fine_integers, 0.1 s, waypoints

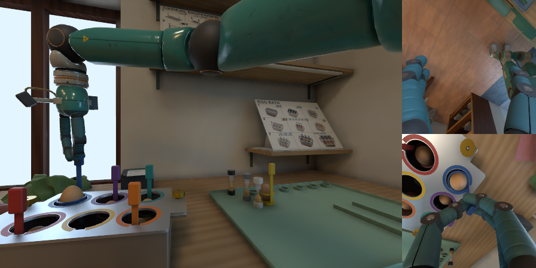R 628 -140 184, 9 -6 -99, 100 2 9, 0, tips 0 -8 145, 12 -1 143, -12 10 146. L 246 470 242, 0 0 -100, 0 -100 0, 126, tips 0 75 145, 12 -74 147, -12 -74 147. Base. Head -46 0. Camera 167 -65 230, 70 -72 0, -72 -70 0
62846,-13971,18355,21240,21705,292,0,0,-755,14469,1151,-117,14252,-1152,1018,14604,24564,47039,24226,31404,-6,45,12610,0,7513,14545,1151,-7403,14656,-1152,-7403,14656,0,0,0,-8017,5

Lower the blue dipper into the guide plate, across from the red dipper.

62823,-13923,15351,21246,21708,307,0,0,885,13639,1151,-834,13804,-1152,-1283,13390,24528,46945,24171,31413,-4,-8,12610,0,7514,14544,1152,-7403,14656,-1151,-7403,14656,-12,-24,0,-7956,5
